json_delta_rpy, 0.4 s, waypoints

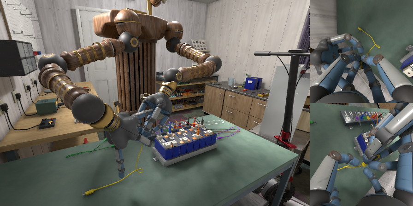R 484 -530 178, -3 70 -71, 100 6 2, 24, tips 0 -22 163, 139 0 164, 0 22 163, -143 0 160. L 481 -507 212, 3 -70 -72, -73 48 -49, 6, tips 0 12 179, 14 1 179, 0 -14 179, -12 -2 180. Base. Camera 876 -892 529, -62 71 -33, 75 66 1

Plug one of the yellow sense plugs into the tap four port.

{"right": {"position": {"x": 1.4, "y": -37.3, "z": -16.3}, "rotation": {"roll": 0.8, "pitch": 0.0, "yaw": -0.5}, "thumb": {"thumb_x": 0.0, "thumb_y": -0.7, "thumb_z": -0.3}, "index": {"index_x": 19.0, "index_y": 0.0, "index_z": -19.5}, "middle": {"middle_x": 0.0, "middle_y": -0.4, "middle_z": 0.0}, "ring": {"ring_x": -3.3, "ring_y": 0.0, "ring_z": -3.2}}, "left": {"position": {"x": -0.2, "y": -0.7, "z": -2.6}, "rotation": {"roll": -0.6, "pitch": 0.0, "yaw": 0.0}, "grip": 0.00, "thumb": {"thumb_x": 0.0, "thumb_y": -18.3, "thumb_z": -10.8}, "index": {"index_x": -25.9, "index_y": -1.0, "index_z": -16.9}, "middle": {"middle_x": -0.1, "middle_y": 27.4, "middle_z": -17.3}, "ring": {"ring_x": 27.2, "ring_y": 2.0, "ring_z": -18.9}}, "base": {"forward": -0.1, "left": 0.2, "turn_left": 0.0}}
